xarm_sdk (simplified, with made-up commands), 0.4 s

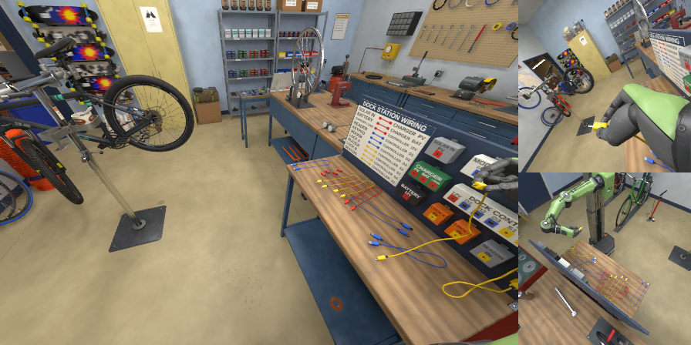R 349 -582 425, 0 90 -44, 100 -3 -6, 1, tips 16 36 124, 16 59 125, 6 45 62, -10 43 56. Base. Head -8 39. Camera 134 -13 706, 76 -11 -63, -15 -99 0
arm.set_servo_cartesian([348.6, -582.3, 425.2, -172.2, -63.9, 81.4])
arm.set_gripper_position(4)
arm.move_thumb(15.9, 36.4, 123.5)
arm.move_index(15.9, 58.6, 124.6)
arm.move_middle(6.4, 45.2, 62.4)
arm.move_ring(-10.0, 43.2, 55.8)
base.move(0.0, 0.0, 0.0)
head.move(-8.5, 39.4)

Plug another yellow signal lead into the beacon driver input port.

arm.set_servo_cartesian([346.9, -598.3, 411.5, -172.8, -59.7, 79.5])
arm.set_gripper_position(0)
arm.move_thumb(20.1, 66.0, 109.4)
arm.move_index(21.8, 28.9, 109.6)
arm.move_middle(6.3, 45.4, 62.0)
arm.move_ring(-9.9, 43.7, 55.1)
